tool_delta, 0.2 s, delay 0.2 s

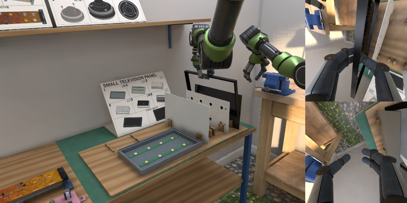R 504 303 1153, -5 97 24, -98 0 -20, 27, tips 0 -23 146, 12 22 147, -12 22 147. L 273 279 1153, 45 82 34, -68 57 -46, 0, tips 0 7 144, 12 -7 146, -12 -6 146. Base. Camera 556, -2 33 94, 100 6 0

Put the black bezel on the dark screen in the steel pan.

R500500500500500500501t500500500i500500500m500500500 L502505416531494505500t500473483i500523487m500525486 B500500500
